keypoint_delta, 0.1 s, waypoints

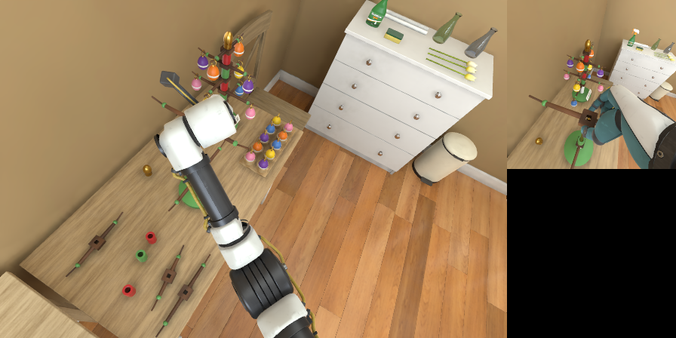R -48 524 448, -38 90 21, 49 0 87, 18, tips 15 23 124, 15 67 125, 7 45 63, -10 43 56, -22 42 50. Base. Camera 904, 14 84 52, 99 -16 0

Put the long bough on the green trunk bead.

R502569500503498513487498487t501512498i502488497m500500500r500499500l501500500 B500500500
